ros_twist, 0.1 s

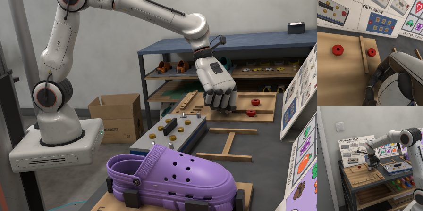R 640 -89 810, -13 23 -96, 49 -83 -26, 0, tips 25 55 154, 26 77 156, 9 64 89, -15 61 80, -31 60 72. Base. Camera 481 -1199 1224, -3 95 -31, 99 0 -11

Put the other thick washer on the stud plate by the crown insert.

twist: {linear: {x: 0.007, y: -0.009, z: -0.002}, angular: {x: 0.00, y: 0.00, z: 0.00}}
gripper: {position: 0.007}
thumb: {thumb_x: -0.007, thumb_y: -0.057, thumb_z: 0.010}
index: {index_x: -0.010, index_y: 0.061, index_z: 0.000}
middle: {middle_x: 0.000, middle_y: -0.005, middle_z: 0.040}
ring: {ring_x: 0.005, ring_y: -0.024, ring_z: 0.053}
little: {little_x: -0.003, little_y: -0.010, little_z: 0.020}
cmd_vel: {linear: {x: 0.000, y: 0.000}, angular: {z: 0.00}}
